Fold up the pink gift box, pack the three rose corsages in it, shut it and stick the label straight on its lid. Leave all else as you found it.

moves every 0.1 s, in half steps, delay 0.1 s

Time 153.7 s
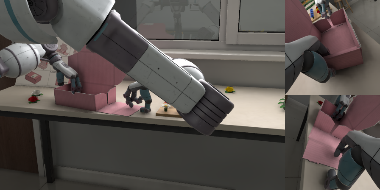C515 R492608586488599511425484564025t524527632i525590635m508554593e541564457 L406605631497600494403499525004t519447651i530426654m506419652e326563552

hold
R501512504t501499502
hold
R496512507
R487510511499498502500t500498502
R482510514
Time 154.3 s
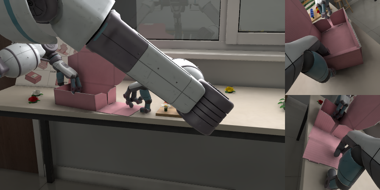C515 R492608587489599510425485564025t524527633i525590635m508554593e541564458 L406605631497600494403499525004t519447651i530426654m506419652e326563552

R479510515
R482510514
R485510510
R487508509t501500501
R490502508
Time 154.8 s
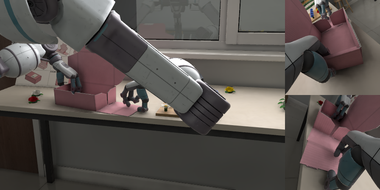C515 R489607588489599510424485564028t524524634i525590635m508554593e540565460 L406605631497600494403498525004t519447651i530426654m506419652e326563552

R490496508
R490490508t501503499e503494503
R487482509
R485474510t501505497
R480472511t501506497
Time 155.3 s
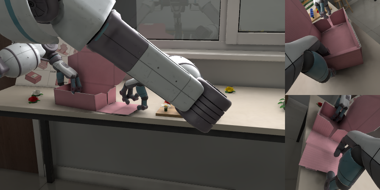C515 R488603589489599510424485563030t524521636i525590635m508554593e541563461 L406605631497600494403498525004t519447651i530426654m506419652e326563552

R477468515t502507496
R473470518t502508496
R468474520t502509496
R476490514
R497514503t501508497
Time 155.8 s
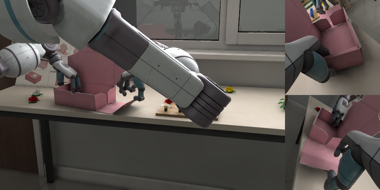C515 R484595591489599510424485563026t524526632i525590635m508554593e541561465 L406605631497600494403498525004t519447651i530426654m506419652e326563552

R519536493t501506499
R533546486
R528550487
R519554493t500502501
R503544503t499497502
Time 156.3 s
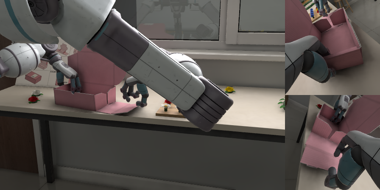C515 R490603588488599510424484563021t525531631i525590635m508554593e541562460 L406605631497600494403499525004t519447651i530426654m506419652e326563552

R487526511t499495502
R477500517t499495502
R477484515t499496501
R480468513t500498501
R477454515t500500501
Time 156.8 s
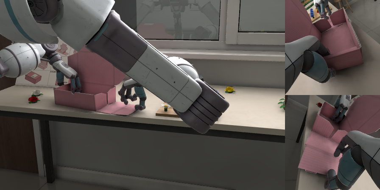C515 R486605590488599510424484564027t524525633i525590635m508554593e539565461 L406605631497600494403499525004t519447651i530426654m506419652e326563552

R472444519t500501500
R465438524
R458440526
R453442529
R448446532
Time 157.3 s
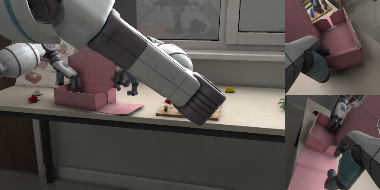C515 R476588595488599510425484564026t524526633i525590635m508554593e538562471 L406605631497600494403498525004t519447651i530426654m506419652e326563552

R443450536
R433460540
R429470541e469494560
R429484541
R433496540
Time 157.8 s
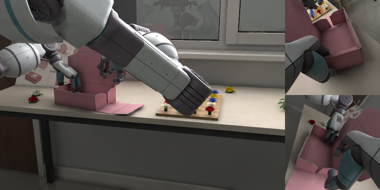C515 R459577604488599510424485564026t524526633i525590635m508554593e531560486 L406605631497600494403498525004t519447651i530426654m506419652e326563552

R443508535
R460510525
R494508507
R537496485
R573492468
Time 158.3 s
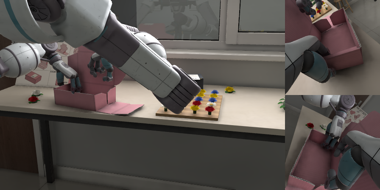C515 R452578608489599510424485564026t524526633i525590635m508554593e526561492 L406605631497600494403499525004t519447651i530426654m506419652e326563552

R590494458
R593498454
R592492456
R576478464
R552458477
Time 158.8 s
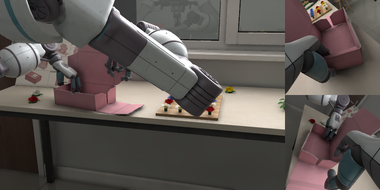C515 R476574595488599511425484564026t524526633i525590635m508554593e540557474 L406605631497600494403498525004t519447651i530426654m506419652e326563552

R527458491
R510478501
hold
hold
hold
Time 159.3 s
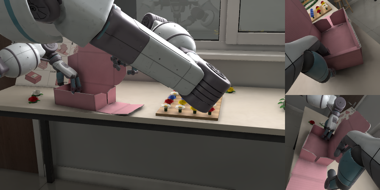C515 R479568593488599510425484564026t524526633i525590635m508554593e543554473 L406605631497600494403498525004t519447651i530426654m506419652e326563552

hold
hold
R500506506
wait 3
R506514502 L500518500t503487495i500509497m500503499
R513526497 L501510498t500501500i500501500m500501500
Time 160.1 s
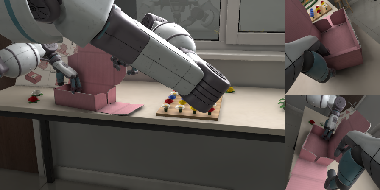C515 R480569593488599510424484564026t524526633i525590635m508554593e543554473 L406605631497600493403498525004t519447651i530426654m506419652e326563552

R522538494 L505506497i500499500m500499500
R526542488 L508500494
R527546484 L508476494t500499500i500498500m500498500
R525546484 L505446497t500500499m500498500
R527546484 L502414501t500502500i500497500m500497500
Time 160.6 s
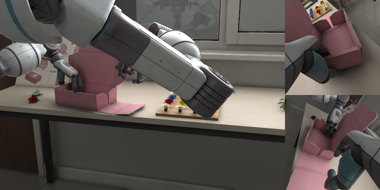C515 R485578591488599510425484564026t524526633i525590635m508554593e544556468 L407602630495600493403497525009t519450651i530424654m506417652e326563552

R526546486 L506406493t501503500i500497500
R526548486 L528426472504502499500i500497500
R523546485 L552460452509506498500t501503500i500499500
R520544489 L568494439511508499500t501508501m500499501
R517540492e503504482 L567518441511508499500t501510502
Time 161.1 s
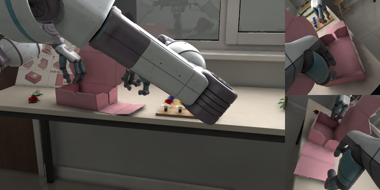C515 R491590587488599510424484564026t524526633i525590635m508554593e544558461 L414584624496600498404497527015t519454651i530420654m506415652e326560554

R510540494e501504488 L546552459t501509502i500500501m500500502
R505536497 L524574481502502499500t501505501m500501501
R500532500 L510584494t501503500m500502500
R498530501 L507578498m500502500
R498530501 L505560497i500499500m500503500
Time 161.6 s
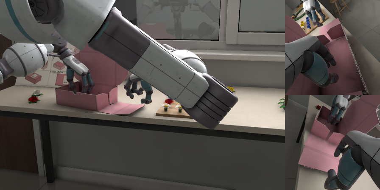C515 R493599587488599510425484564026t524526633i525590635m508554593e544560458 L423599617496600502405496530025t521464653i530420655m506415654e329568549

R496530501 L502544499
R496528501 L500534500m500503500
R498526501 L498544501
R499518504 L495544503
Lt500498500i500497501m499500500
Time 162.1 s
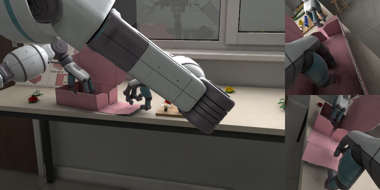C515 R492605586488599510425484564026t524526633i525590635m508554593e542563458 L424605616498600502405497530023t521465653i530424653m506419654e330570547

L493544502t501494499i500499501m500501500
Lt501491498i499501500
hold
hold
Lt501494499
R502502507 Li500500501
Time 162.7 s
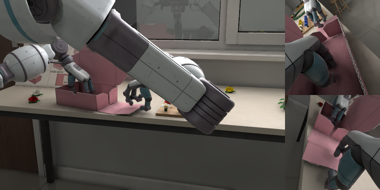C515 R492605586488599510425484564026t524526633i525590635m508554593e542563458 L424605616498600502405497530019t521462652i530424653m506420653e330570547

hold
Lt501497500
Lt501498500
Lt500499500i500499501
R498506508 Lt500501500i500498501
R491506510500502500500 Lt500502501
R486508513 Li500497502m500499501
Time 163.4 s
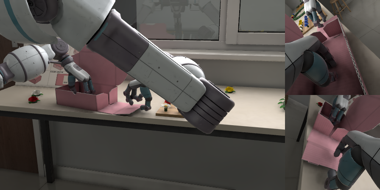C515 R492605586488599510425484564026t524526633i525590635m508554593e542563458 L425605616498600502405498530016t521460652i530424652m506421653e330570547

R486506513
R488506513 Li500498502
R489506511 Li500497502
R489502511 Lt500502501
R489496511 Lt500503501i500496502
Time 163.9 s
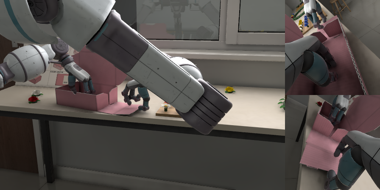C515 R490606588488599511425484564028t524524634i525590635m508554593e541564459 L425605616498600502405497530016t521460652i530425653m506421654e330570547

R486488513t501503498 Li500495502
R484484512t501504498
R482480514
R477476515t501505498
R474476518 Lt500503501
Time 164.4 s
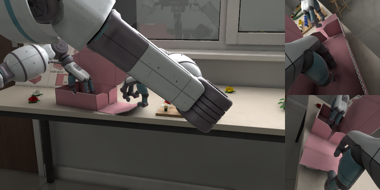C515 R489600589489599511425484564028t523524634i525590635m508554593e541563461 L424605616497600502405497530016t521460652i530425653m506421654e330570547

R470478521t502505498
R479492515
R501514504t502505499
R523536492
R535546486
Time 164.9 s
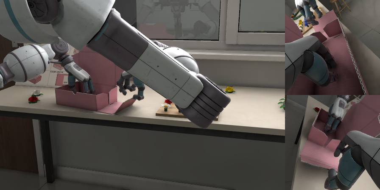C515 R486595590489599511425485564025t524527631i525590635m508554593e541562464 L424605616498600502405497530016t521460652i530425653m506421654e330570547

R528540487t501502501
R516522496
Rt499498501
Rt499497501
hold
